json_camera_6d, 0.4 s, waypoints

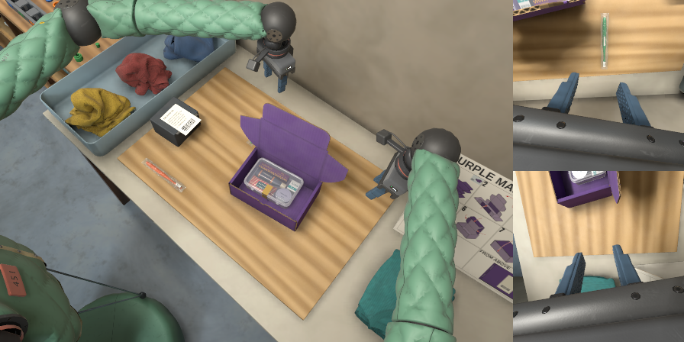R 290 39 938, -29 38 88, 53 -70 48, 40. L 51 -254 1077, 1 43 90, -55 -75 37, 55. Base. Camera 1108, -1 -48 -88
{"right": {"position": [0.290, 0.039, 0.938], "rotation": [-0.793, -0.609, 0.000, 0.534, -0.695, 0.481], "gripper": 0.040}, "left": {"position": [0.051, -0.254, 1.077], "rotation": [-0.837, 0.500, -0.222, -0.547, -0.754, 0.365], "gripper": 0.055}, "base": [0.000, 0.000, 0.000]}

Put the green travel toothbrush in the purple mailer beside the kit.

{"right": {"position": [0.290, 0.039, 0.938], "rotation": [-0.792, -0.610, 0.000, 0.535, -0.695, 0.481], "gripper": 0.040}, "left": {"position": [0.061, -0.224, 1.237], "rotation": [-0.683, 0.645, -0.343, -0.730, -0.590, 0.344], "gripper": 0.055}, "base": [0.000, 0.000, 0.000]}
